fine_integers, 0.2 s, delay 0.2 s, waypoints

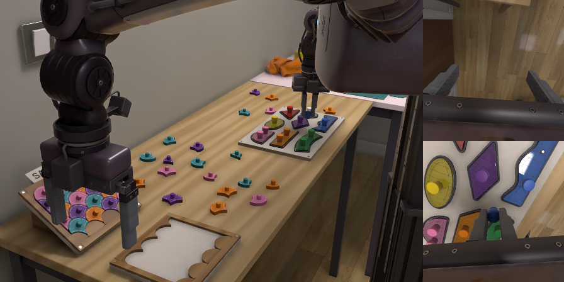R 85 -525 75, 0 0 -100, -100 -6 0, 18. L 463 409 235, 0 0 -100, -93 36 0, 110. Base. Camera 251 950 609, 9 -91 -40, -99 -10 1
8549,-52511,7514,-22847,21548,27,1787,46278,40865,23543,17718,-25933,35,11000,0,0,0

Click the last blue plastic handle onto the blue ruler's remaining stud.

5012,-56508,7474,-22848,21571,5,0,46299,40868,23518,17699,-25884,58,11000,-16,-38,-2
